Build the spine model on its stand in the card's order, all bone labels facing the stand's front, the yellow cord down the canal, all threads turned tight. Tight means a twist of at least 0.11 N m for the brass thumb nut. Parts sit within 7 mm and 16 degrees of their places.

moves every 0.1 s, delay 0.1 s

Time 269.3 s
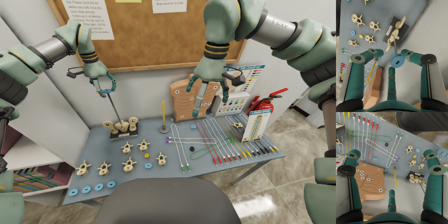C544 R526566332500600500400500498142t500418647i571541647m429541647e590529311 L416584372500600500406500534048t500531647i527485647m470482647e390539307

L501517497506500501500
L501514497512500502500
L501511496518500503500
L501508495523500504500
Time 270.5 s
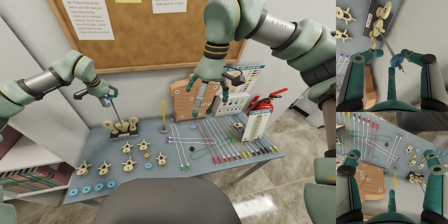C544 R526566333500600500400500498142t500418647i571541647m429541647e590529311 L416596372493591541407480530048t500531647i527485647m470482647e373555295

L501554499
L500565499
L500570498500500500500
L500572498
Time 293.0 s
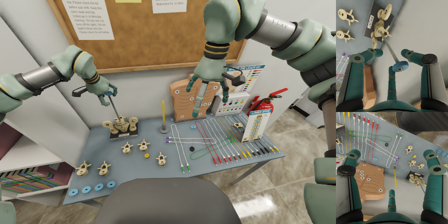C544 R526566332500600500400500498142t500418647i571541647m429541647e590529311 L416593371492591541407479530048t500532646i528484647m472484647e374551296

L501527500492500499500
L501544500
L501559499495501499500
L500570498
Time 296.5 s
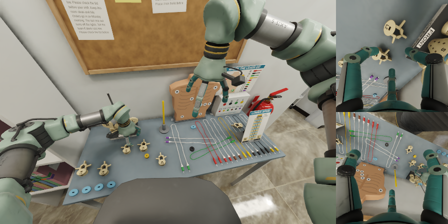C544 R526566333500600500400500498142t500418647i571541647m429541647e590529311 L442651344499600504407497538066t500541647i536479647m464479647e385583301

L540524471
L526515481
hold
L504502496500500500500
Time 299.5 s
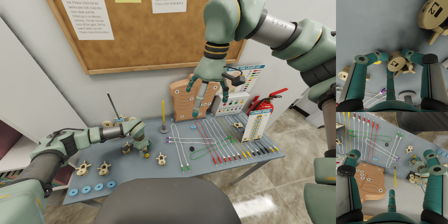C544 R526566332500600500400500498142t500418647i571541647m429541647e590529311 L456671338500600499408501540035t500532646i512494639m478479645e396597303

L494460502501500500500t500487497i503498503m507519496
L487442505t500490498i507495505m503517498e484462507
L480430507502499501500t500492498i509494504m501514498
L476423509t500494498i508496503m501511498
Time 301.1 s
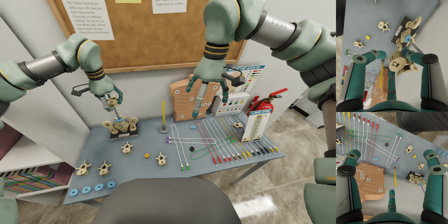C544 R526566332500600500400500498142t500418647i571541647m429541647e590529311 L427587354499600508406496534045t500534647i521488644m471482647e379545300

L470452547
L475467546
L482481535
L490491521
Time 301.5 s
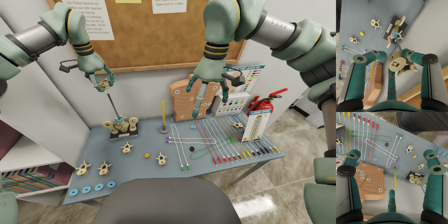C544 R526567332500600500400500498142t500418647i571541647m429541647e590529311 L418573369499600507405497532044t500534647i520489644m471482647e386533302

hold
L499498501501500501500
Lt500493498m507509497
hold
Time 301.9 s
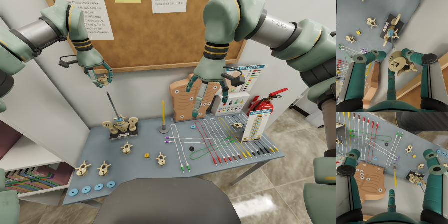C544 R526566332500600500400500498142t500418647i571541647m429541647e590529311 L416571372499600508405496532044t500534647i520489644m471482647e390531304

L501501499i501500500
L501513499499500499500m507510497
L500525498t500492498i500500501
L500531497i499500500
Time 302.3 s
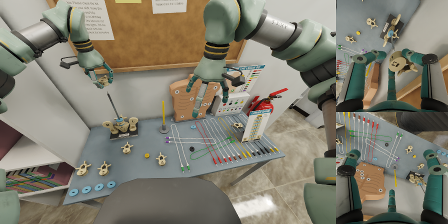C544 R526566332500600500400500498142t500418647i571541647m429541647e590529311 L416573373499600508405496532045t500534647i520489644m471482647e390531305

L500529498499500499500m508511497
L500524498m507510497
L501520498
L501521498t500493498i501500500m506509497
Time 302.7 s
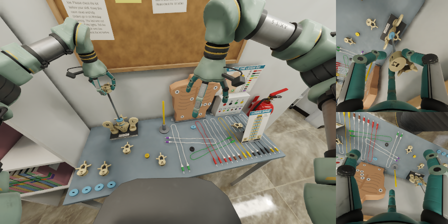C544 R526566332500600500400500498142t500418647i571541647m429541647e590529311 L416583372500600506405498532044t500534647i520489644m471482647e388538305

L501525498502500500500i501499501
L501531498508500502500m506509498
L501535497515500503500
L500535496520500504500
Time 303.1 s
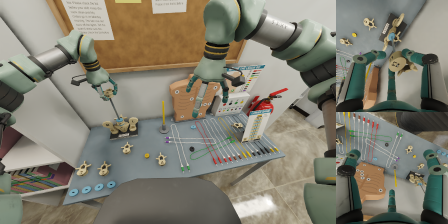C544 R526566332500600500400500498142t500418647i571541647m429541647e590529311 L416591372499599510405496532045t500534647i521488645m471482647e385543304

L501534495523500504500
L501540495521500503500
L502549496518500503500t500494499
L502559497512500502500i501500500m506508498
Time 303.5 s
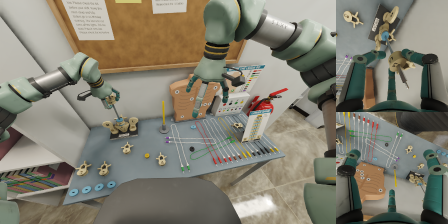C544 R526566332500600500400500498142t500418647i571541647m429541647e590529311 L416604372494594532406484530045t500533646i521488645m470482647e377554298

L501566498
L501568498t500495499m506507498
L501566498t500496499i502499500m505505498
L501554498i503498500m504504498
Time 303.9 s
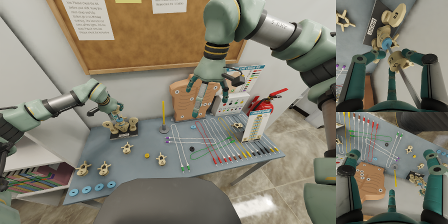C544 R526566332500600500400500498142t500418647i571541647m429541647e590529311 L416624372493592540406481528046t500534647i522488645m470483647e374567295

L501540498t500497499i503498501
L501523498t500496499i501499500m505505498
Lt500493498i496502499m509508497
Lt500490497i492504497m512510496
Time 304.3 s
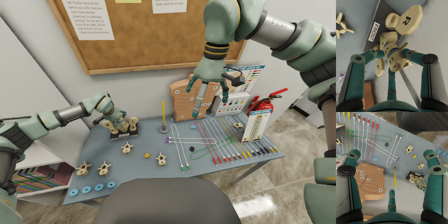C544 R526566332500600500400500498142t500418647i571541647m429541647e590529311 L416637372493591540406481528048t500534647i524486645m470482647e375575294

Lt500489497i492505498m513510496
Lt500490497i496503498m512510496
Lt500491498i500501500m510509497
Lt500496499i501499500m505505498
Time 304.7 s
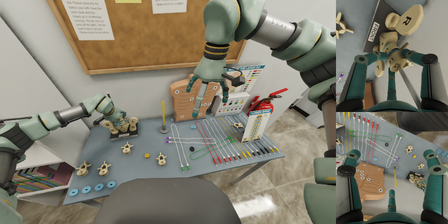C544 R526566332500600500400500498142t500418647i571541647m429541647e590529311 L416637372493591540406481528042t500534647i517490643m471483647e375576294

Lt500501500m500501500
Lt500501500i502498501m499499500
Lt500502500i503498501m498499500
Lt500503500i504497501m497498500
Lt500506500i511494502m495497500
Li512493502
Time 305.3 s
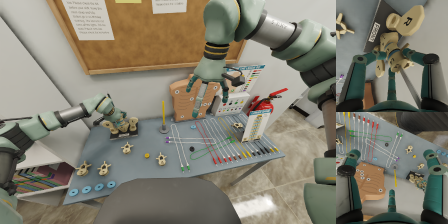C544 R526566332500600500400500498142t500418647i571541647m429541647e590529311 L416638372493591540406481528048t500536647i520488644m468481647e375576294

Lt500502500i511494502m498499500
Li507496501
Li504498501
hold
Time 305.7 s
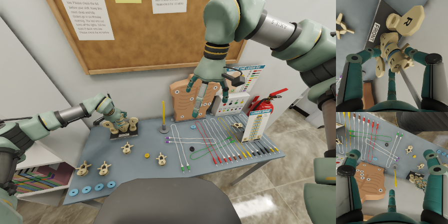C544 R526566332500600500400500498142t500418647i571541647m429541647e590529311 L416638372493592540406481528062t500540647i532481646m465479647e375576294

hold
L502494493i501499500
L503488482
L505487465498505501500
L506493448495515503500i501500500
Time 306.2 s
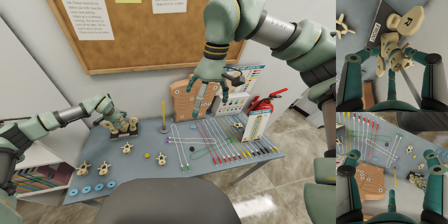C544 R526567332500600500400500498142t500418647i571541647m429541647e590529311 L416637371493592540406481528064t500540647i534480647m465479647e374575293

L506502439492527506500
L505509440490538507500
L504513447489544507500
L503514454489548507500
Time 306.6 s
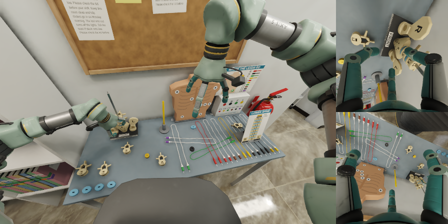C544 R526566332500600500400500498142t500418647i571541647m429541647e590529311 L418636354497594535416479550064t500540647i535480647m465479647e368573286

L503514459490550506500
L503513463491551505500e491493488
L503513464493551504500e492493489
L502512466494551503500e493494490
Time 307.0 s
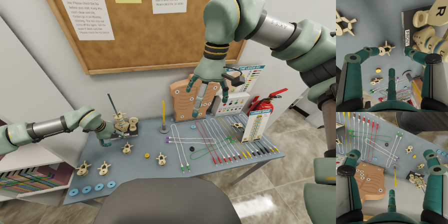C544 R526567333500600500400500498142t500418647i571541647m429541647e590529311 L419641340506597523455482587064t500540647i535480647m465479647e363571280

L502512466496551502500e493494490
L502512467497552500500
L503512467499552499500
L502512467500552499500
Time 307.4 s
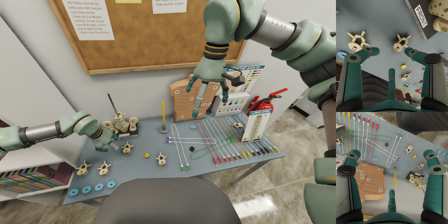C544 R526566333500600500400500498142t500418647i571541647m429541647e590529311 L419646329513598512509486599064t500540647i535480647m465479647e361569277

L503513466502552499500
L503514464504552499500
L503515462505552499500
L503515459507552499500
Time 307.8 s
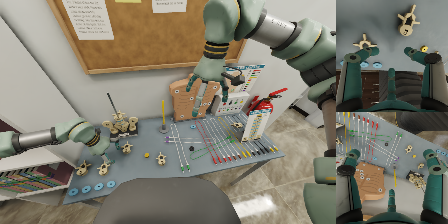C544 R526566333500600500400500498142t500418647i571541647m429541647e590529311 L420650319519598504560485578064t500540647i535480647m465479647e359569273

L503517455508551499500
L504518452508548499500
L504520450508541500500e494503484
L504520450506531500500
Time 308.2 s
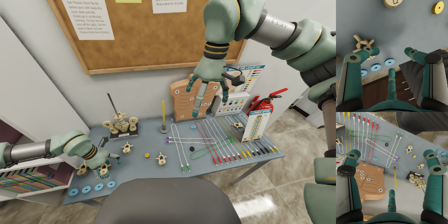C544 R526566333500600500400500498142t500418647i571541647m429541647e590529311 L421656306521598501592480533064t500540647i535480647m465479647e356569267

L504516458504521500500
L503509472
L502503487501505500500
L501500495
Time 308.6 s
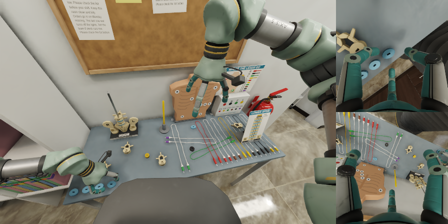C544 R526566333500600500400500498142t500418647i571541647m429541647e590529312 L422661292522598500598478504064t500540647i535480647m465479647e355571263

hold
hold
L504512500501500501500t500495500i496502500m504503500
L507524501
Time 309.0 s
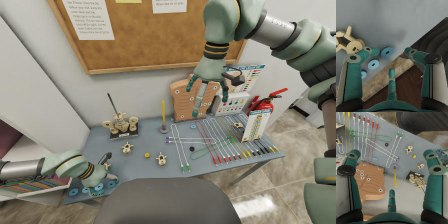C544 R526566333500600500400500498142t500418647i571541647m429541647e590529311 L422662291521598500598479503064t500540647i535480647m465479647e355571262

L508531501t500495500i496502500m504503500
L507527500t500494498i492505498m508505498
L505517499t500499500i499501500m502501500
L503508499
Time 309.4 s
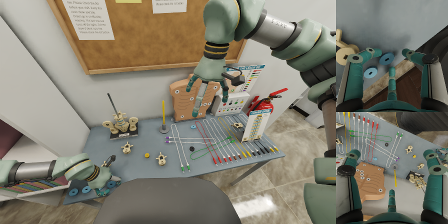C544 R526566333500600500400500498142t500418647i571541647m429541647e590529311 L424671292521598500598479503049t500533646i528484646m472484646e357576266

hold
Lm498499501
Lm497498501
hold
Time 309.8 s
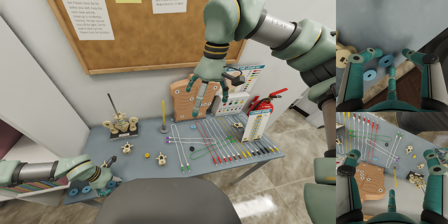C544 R526566333500600500400500498142t500418647i571541647m429541647e590529312 L424672292521598501598479503050t500534647i529484646m472484646e358577267

Lt500495500i497502501m503502501
hold
Lt500495500i497502501
Lt500495500i496502500m505502500
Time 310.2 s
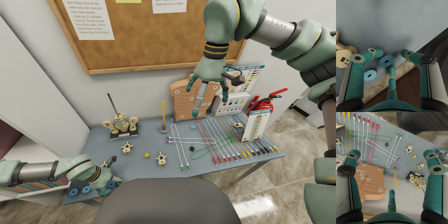C544 R526566333500600500400500498142t500418647i571541647m429541647e590529312 L424672292520598501598480503045t500530647i527485647m474485647e358577267

Lt500495500i495502500m504502500
Lt500494498i492504497m508504497
Lt500486494i482510492m518510492
Lt500482492i477513488m523513488
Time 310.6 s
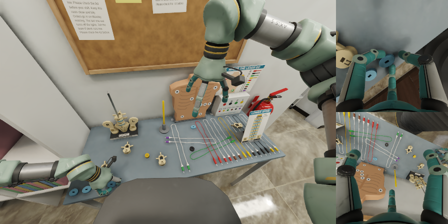C544 R526566333500600500400500498142t500418647i571541647m429541647e590529312 L424672292521598501598479503033t500524646i522488646m478488646e358577267

L501492500t500488495i481509491m519509491
L500479502t500511505i501495502m498495502
L499464511499496501500t500516507i502494503m497493503
L497450525498489502500t500517507i502493503m497493503
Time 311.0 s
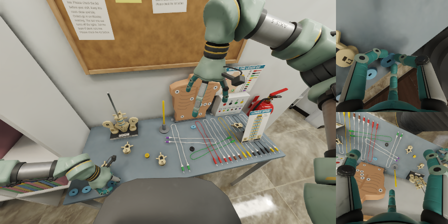C544 R526566333500600500400500498142t500418647i571541647m429541647e590529311 L424669292521598501598479503027t500518644i522492646m478492646e357576266

L496442538496478505500t500506501i500494501m500494501e501473514
L496438546494468507500t500499499i499497500m501497500
L496439547493459508500i499500499m501500499
L496444545493454509500t500497499i499502499m501502499
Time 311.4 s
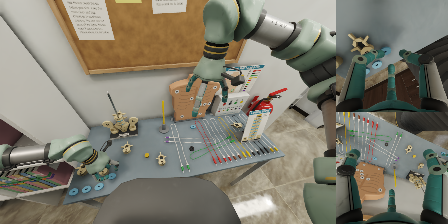C544 R526566333500600500400500498142t500418647i571541647m429541647e590529312 L422652304516599501595485527038t500527647i522485647m477485647e357569269

L497449541494451510500
L497453537495450510500t500499500i500501500
L498455534496449510500
L497458533497449510500
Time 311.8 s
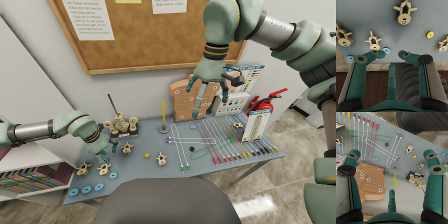C544 R526567333500600500400500498142t500418647i571541647m429541647e590529311 L420637317505600500569497572034t500525646i522487647m478487647e360563277

L498459532499449510500
L498461531500449510500e519481528
L498462530502449510500e520479527
L498462530503449509500e521480526
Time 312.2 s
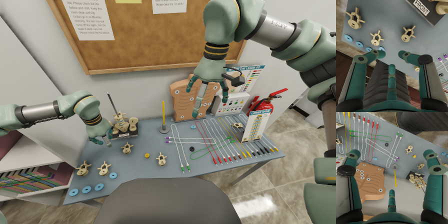C544 R526567333500600500400500498142t500418647i571541647m429541647e590529311 L419624327495600498520503598034t500525647i522487647m478487647e365558285

L497462530504449509500
L497462530505449509500
L497461530506449508500
L497461531507450508500
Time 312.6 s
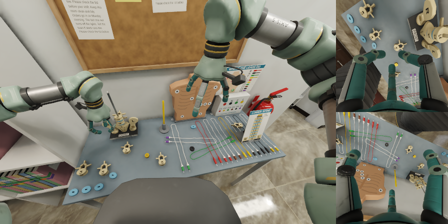C544 R526566333500600500400500499142t500418647i571541647m429541647e590528311 L418612337487599497465498594034t500525647i522487647m478487647e371551292

L497460531508450507500
L497459533508450507500
L497456535509449506500
L496453538509449505500
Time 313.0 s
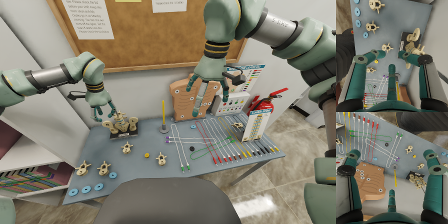C544 R526566333500600500400500498142t500418647i571541647m429541647e590528311 L416600348481598496422488561034t500525647i522487647m478487647e378545298

L495449541510451504500
L495447542510454503500
L495448541509461502500
L495452537507471502500
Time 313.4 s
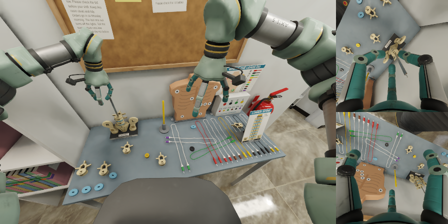C544 R526566332500600500400500498142t500418647i571541647m429541647e590528311 L415584361480598495403480511034t500525647i522487647m478487646e387536304

L496457534505479501500
L496459532504484501500
L497467526503488501500
L498477516
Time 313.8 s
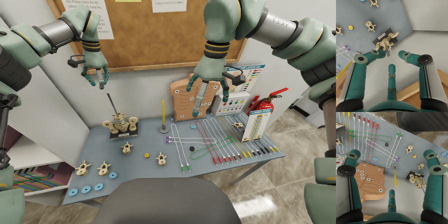C544 R526566332500600500400500498142t500418647i571541647m429541647e590528311 L413571372480598495403480485034t500525647i522487647m478487647e399528309

hold
hold
hold
hold
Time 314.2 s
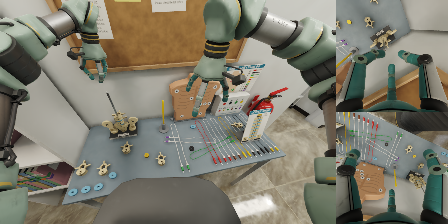C544 R526566332500600500400500498142t500418647i571541647m429541647e590528311 L413567376480598495404479481034t500525647i522487647m478487647e406525311

hold
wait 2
L501500497
hold
hold
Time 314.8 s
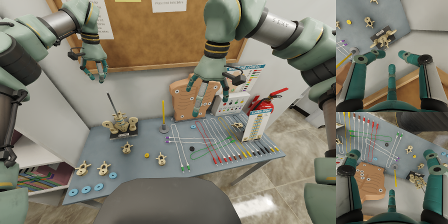C544 R526566332500600500400500498142t500418647i571541647m429541647e590528311 L413567376479598496404479481034t500525647i522487647m478487647e406525311

hold
L502508485499503500500t500504500i504498500m496498500
L505519471498508499500t500509500i508495500m492495500e468507488
L507531455497517497500t500509500e450516480
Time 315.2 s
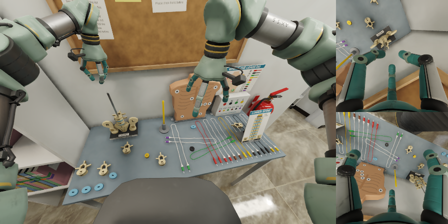C544 R526566332500600500400500498142t500418647i571541647m429541647e590528311 L413568374479598496404479482038t500527647i523486647m477487646e405525311

L508538446496527496500i505497500m495497500
L508541442494538494500
L508542443493546493500
L508539448492551493500
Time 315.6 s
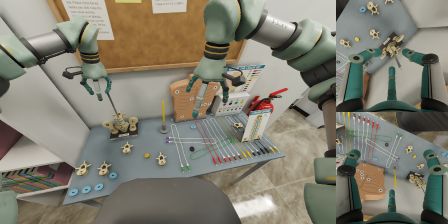C544 R526566332500600500400500498142t500418647i571541647m429541647e590529311 L415581358482598497402482513053t500535647i529483647m470483647e388531303

L508537454492553493500
L508535458493553494500
L507534461493554494500e477524483
L506532463495554494500
